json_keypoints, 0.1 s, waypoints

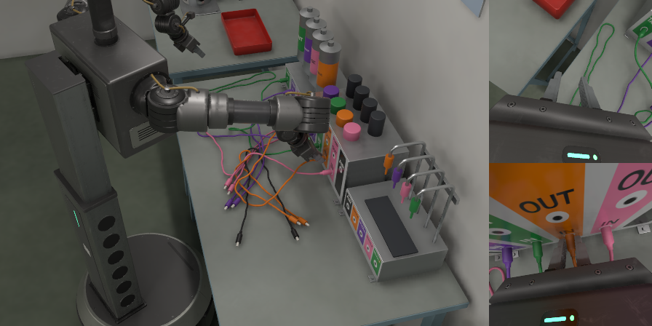R 574 -350 58, 56 -26 -79, -42 -91 0, 18. L 535 300 159, 58 0 -82, 0 -100 0, 34. Base. Camera -487 -1296 1420, 44 56 -70, 79 -62 -1
{"right": {"points": [507.4, -318.7, 152.3, 582.4, -332.7, 57.8, 566.5, -367.0, 57.9]}, "left": {"points": [466.0, 299.8, 256.6, 535.3, 272.9, 158.6, 535.1, 327.2, 158.6]}, "base": [0.0, 0.0, 0.000]}

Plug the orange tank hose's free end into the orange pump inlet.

{"right": {"points": [505.8, -317.5, 152.1, 583.2, -327.5, 57.9, 563.0, -370.8, 58.0]}, "left": {"points": [466.1, 300.4, 257.5, 534.6, 273.4, 159.0, 534.6, 327.8, 159.1]}, "base": [-0.5, 0.0, 0.000]}
